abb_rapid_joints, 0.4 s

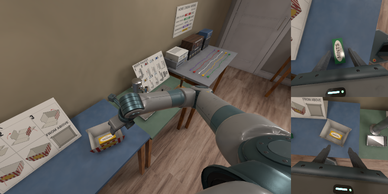R joints 56 35 -71 134 -133 98 71, 505 -93 229, 37 15 -92, 28 -96 -5, 75. L joints 39 76 -86 118 -128 35 5, 412 378 28, 24 -28 -93, -75 -66 0, 74. Torso joints 876. Base. Camera 128 -37 786, 64 -34 -69, -47 -88 0
T_ROB_R: MoveAbsJ [56.5,34.8,-70.6,134.4,-133.3,98.1,70.8], vmax, fine, tool0;
T_ROB_R: g_MoveTo 75.0;
T_ROB_L: MoveAbsJ [38.6,76.1,-85.5,117.6,-128.1,35.4,5.0], vmax, fine, tool0;
T_ROB_L: g_MoveTo 74.4;
Set_torso [876.2];
Set_base [0.0,0.0,0.0];

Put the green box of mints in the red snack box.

T_ROB_L: MoveAbsJ [37.8,74.8,-85.4,116.5,-129.5,35.3,5.9], vmax, fine, tool0;
